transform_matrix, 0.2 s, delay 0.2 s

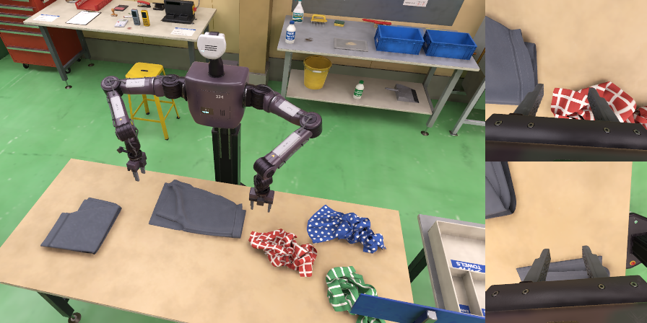R 373 -353 932, 8 0 -100, -99 9 -8, 51. L 458 296 931, 0 0 -100, 0 100 0, 70. Base. Camera 1396 371 2217, -69 -12 -72, -19 98 1
right matrix: -0.094 -0.992 0.084 0.373 -0.996 0.094 0.003 -0.353 -0.011 -0.084 -0.996 0.932; gripper: 0.051
left matrix: -1.000 0.005 0.002 0.458 0.005 1.000 -0.001 0.296 -0.002 -0.001 -1.000 0.931; gripper: 0.070
base: 0.000 0.000 0.000

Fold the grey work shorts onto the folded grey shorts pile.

right matrix: -0.146 -0.986 0.083 0.378 -0.989 0.146 -0.002 -0.348 -0.010 -0.082 -0.997 0.930
left matrix: -1.000 -0.003 0.001 0.460 -0.003 1.000 -0.001 0.290 -0.001 -0.001 -1.000 0.928
